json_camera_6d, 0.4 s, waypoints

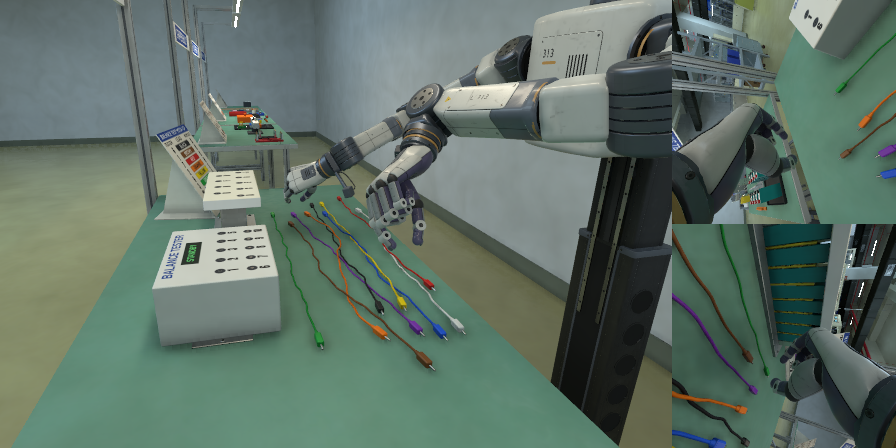R -119 -73 1249, -29 44 85, -91 13 -39, 16, tips 15 24 124, 16 67 125, 6 43 74, -10 40 66, -22 39 59. L 100 22 635, 21 96 -20, 93 -13 33, 16, tips 15 -24 124, 15 -67 125, 7 -43 74, -10 -40 66, -21 -39 59. Camera 421, 0 -95 -33
{"right": {"position": [-0.119, -0.073, 1.249], "rotation": [0.284, 0.888, -0.362, -0.913, 0.135, -0.385], "gripper": 0.016, "thumb": [0.015, 0.024, 0.124], "index": [0.016, 0.067, 0.125], "middle": [0.006, 0.043, 0.074], "ring": [-0.010, 0.040, 0.066], "little": [-0.022, 0.039, 0.059]}, "left": {"position": [0.100, 0.022, 0.635], "rotation": [-0.292, 0.261, 0.920, 0.933, -0.134, 0.334], "gripper": 0.016, "thumb": [0.015, -0.024, 0.124], "index": [0.015, -0.067, 0.125], "middle": [0.007, -0.043, 0.074], "ring": [-0.010, -0.040, 0.066], "little": [-0.021, -0.039, 0.059]}}

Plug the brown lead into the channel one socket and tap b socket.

{"right": {"position": [-0.130, -0.048, 1.253], "rotation": [0.285, 0.886, -0.365, -0.915, 0.138, -0.380], "gripper": 0.000, "thumb": [0.017, 0.044, 0.119], "index": [0.018, 0.048, 0.120], "middle": [0.006, 0.043, 0.071], "ring": [-0.010, 0.040, 0.063], "little": [-0.021, 0.039, 0.056]}, "left": {"position": [0.131, 0.127, 0.644], "rotation": [-0.280, 0.439, 0.854, 0.919, -0.134, 0.371], "gripper": 0.000, "thumb": [0.016, -0.043, 0.119], "index": [0.017, -0.049, 0.120], "middle": [0.007, -0.043, 0.071], "ring": [-0.010, -0.040, 0.063], "little": [-0.021, -0.039, 0.057]}}
